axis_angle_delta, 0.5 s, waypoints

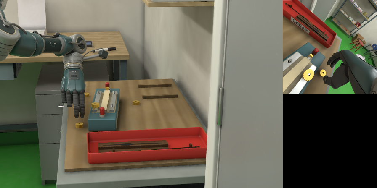R 371 -325 68, 0 1 -100, 1 -100 -1, 34, tips 15 22 124, 23 72 125, 6 71 125, -10 40 66, -22 39 59. Base. Camera 415 -1785 623, 10 94 -32, 99 -11 0

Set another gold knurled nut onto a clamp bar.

position: -0.2 -0.2 -2.4; rotation: -0.49 0.44 -0.75 0.8; thumb: 0.0 0.0 0.0; index: 0.0 0.0 0.0; middle: 0.0 0.0 0.0; ring: 0.0 0.0 -0.1; little: 0.1 0.0 -0.1
base: 0.0 0.0 0.0
